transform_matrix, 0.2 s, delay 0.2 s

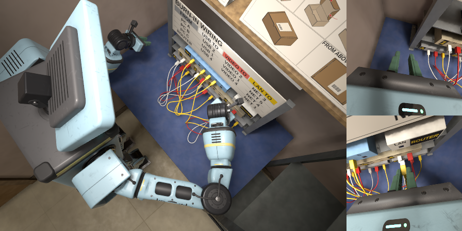R 550 -315 218, 49 -1 -87, -3 -100 0, 13. L 514 244 186, 72 0 -70, 0 -100 -1, 24. Base. Camera 161 -379 1166, 19 21 -96, 76 -65 0
right matrix: 0.870 -0.025 0.493 0.550 -0.022 -1.000 -0.013 -0.315 0.493 0.000 -0.870 0.218; gripper: 0.013
left matrix: 0.697 -0.005 0.718 0.514 -0.007 -1.000 0.001 0.244 0.717 -0.006 -0.697 0.186; gripper: 0.024
base: 0.000 0.000 0.000

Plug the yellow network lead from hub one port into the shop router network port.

right matrix: 0.867 -0.023 0.498 0.560 -0.018 -1.000 -0.014 -0.316 0.498 0.003 -0.867 0.214; gripper: 0.000
left matrix: 0.698 -0.005 0.716 0.513 -0.007 -1.000 0.000 0.244 0.716 -0.005 -0.698 0.185
